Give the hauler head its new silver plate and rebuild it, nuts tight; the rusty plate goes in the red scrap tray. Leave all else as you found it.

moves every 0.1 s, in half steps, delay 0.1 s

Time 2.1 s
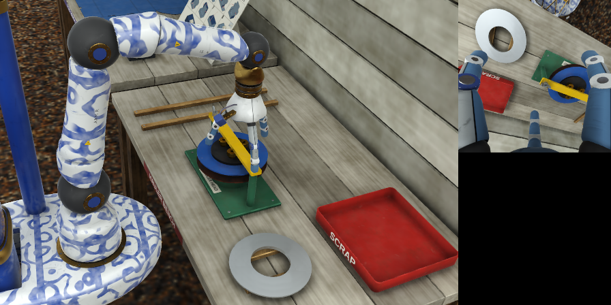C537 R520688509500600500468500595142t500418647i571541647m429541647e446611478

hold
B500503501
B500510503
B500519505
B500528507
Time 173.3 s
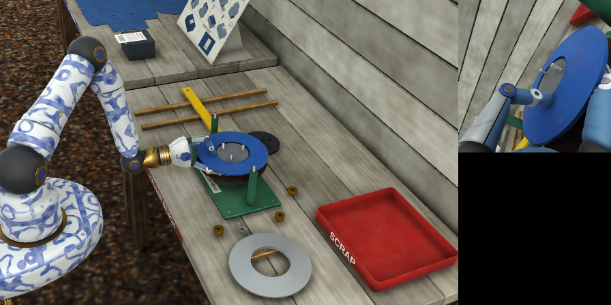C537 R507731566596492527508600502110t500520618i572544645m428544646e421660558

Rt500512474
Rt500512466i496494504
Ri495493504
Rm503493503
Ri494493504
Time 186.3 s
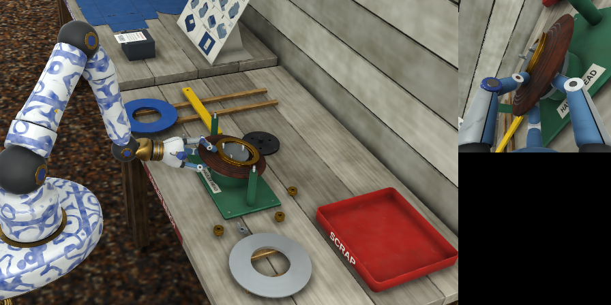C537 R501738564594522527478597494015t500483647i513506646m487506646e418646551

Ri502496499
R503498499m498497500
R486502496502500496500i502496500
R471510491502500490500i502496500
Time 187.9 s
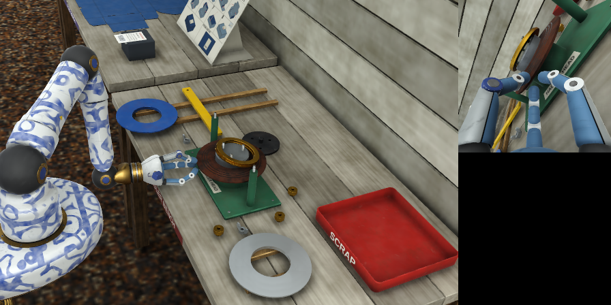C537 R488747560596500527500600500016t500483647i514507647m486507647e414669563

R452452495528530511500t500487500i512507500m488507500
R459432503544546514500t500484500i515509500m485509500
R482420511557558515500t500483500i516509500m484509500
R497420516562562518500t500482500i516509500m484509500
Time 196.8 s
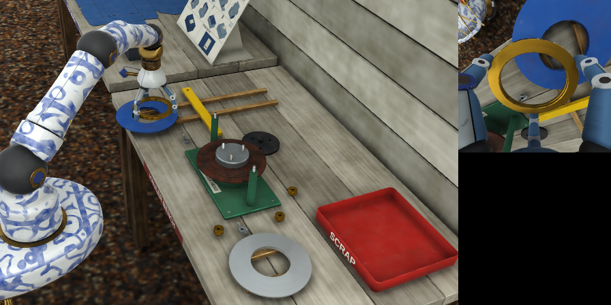C537 R451739624499600499558501581126t500428647i560534647m437535647e429652550

R497566503t499517502
R497548501t499517502
R497534501t499517502
R499524502t498517502i481489502
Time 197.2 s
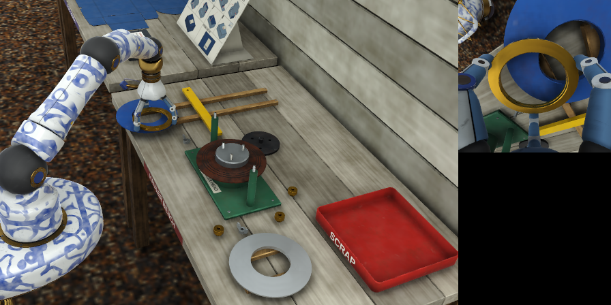C537 R450752625499600499558501581126t500428647i560534647m437535647e430658553

R500512500t498517502
Rt498517502
Rt498517502
Rt498517502
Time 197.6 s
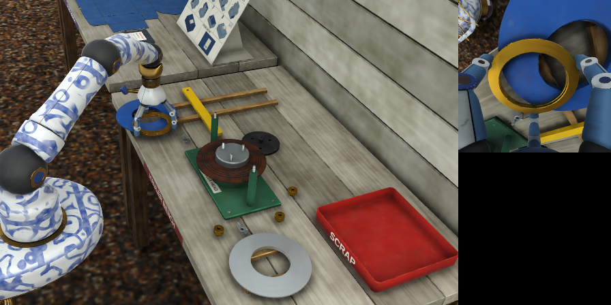C537 R450755625499600500558501581126t500428647i560534647m437535647e430659553

R500500500t499512502i485492502m518488503
R500498500500498500500t500504501i495497501m506496502
R500498500500496500500t500499500i501500500m499500500
Rt500499500i501501500m499501500
R501490498498498499500t500499500i502501500m499501500
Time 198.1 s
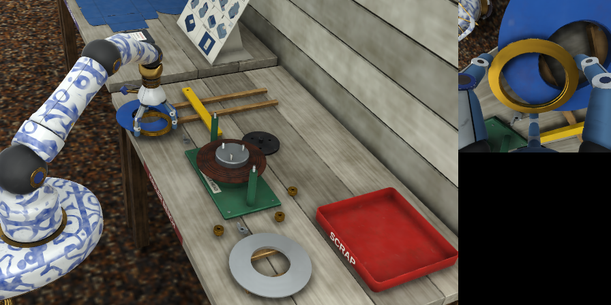C537 R450755625500600500557500582129t500426647i561535647m436536647e430659553

R500454496499498497500t500498500i502501500m499501500
R502414492498498495500t500495500i505503500m496503500
R508396473489484480500t500493500i507505500m494504500
R515400454478466466500i506504500
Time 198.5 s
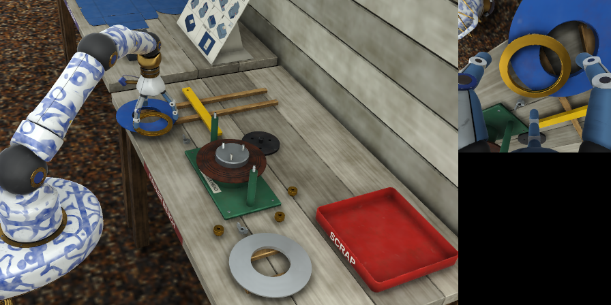C537 R451743623503600499555499583139t500422647i566538647m432538647e429654551

R517408439470454455500e450438475
R522416429461450451500m500501500
R526428424453448450500
R525442421448446450500
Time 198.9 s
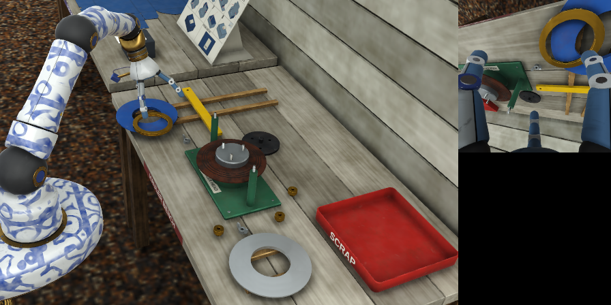C537 R456724610537591484525507597142t500418647i570541647m429541646e419641546

R529460417446446451500i501500499
R531476413443448452500
R532498411440450453500
R533516409440450453500
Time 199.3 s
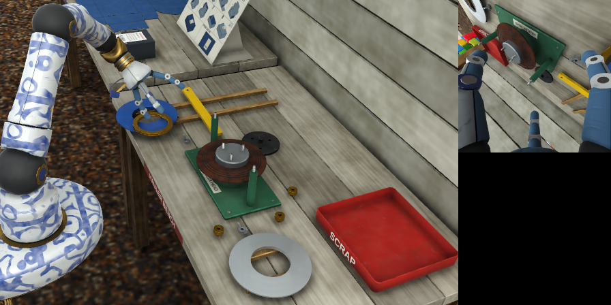C537 R464716592573563476495541591142t500418647i571541646m429541646e409632540

R536530407441452451500
R537542405441452451500
R535552410438450452500
R533560414433450454500
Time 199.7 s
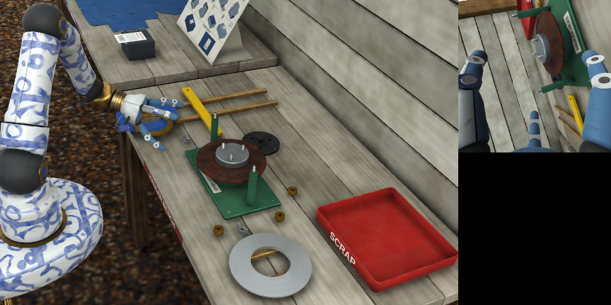C537 R472721573596524488488577562142t500418647i571541646m429541646e403633542

R530568426426450455500
R534572441425452457500
R554562468443464465500
R574548492465478475500
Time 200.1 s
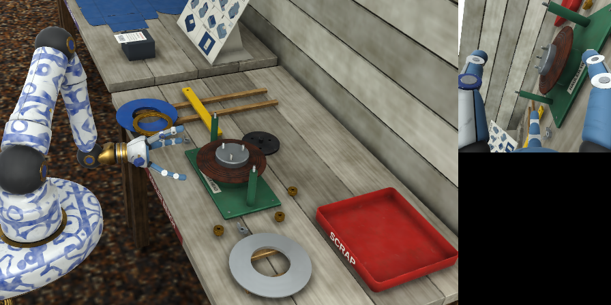C537 R480734560598494520503599513142t500418647i571541646m429541646e401655559

R574528506484490486500
R563512511
R545500512
R535498510
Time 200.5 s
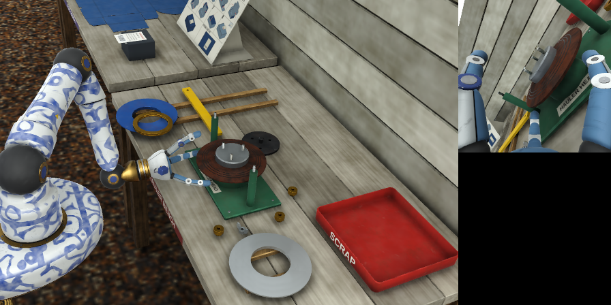C537 R494739562595488527512599503142t500418647i571541646m429541646e408672565

R527496508
R525496507
R525496507500500500500
R526492505501500498500
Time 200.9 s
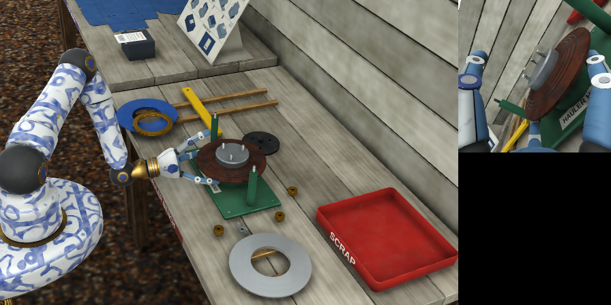C537 R500739564596488527512599503142t500418647i571541646m429541646e412672565

R520486505502500496500
R514482504501500494500
R517480506502500492500i499499501
R522482506m501497501
